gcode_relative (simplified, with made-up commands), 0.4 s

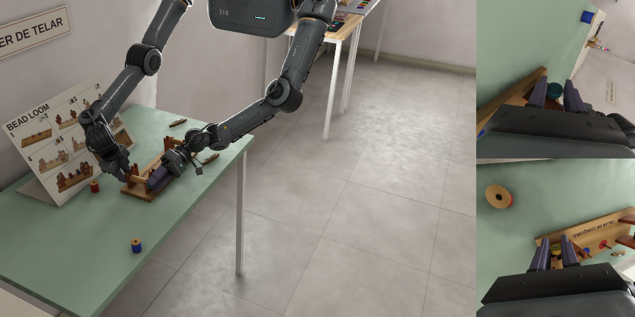R 518 -239 58, -37 -1 -93, -93 -1 37, 23. L 515 -121 57, 84 -30 -44, 47 0 88, 34. Base. Camera 1431 608 952, -75 -34 -57, -43 90 1

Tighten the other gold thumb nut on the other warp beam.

T1 G91 G1 X0.0 Y0.0 Z0.0 A0.0 B0.0 C0.0 S35.5
T2 G91 G1 X0.0 Y0.0 Z0.0 A0.0 B0.0 C0.0 S41.4
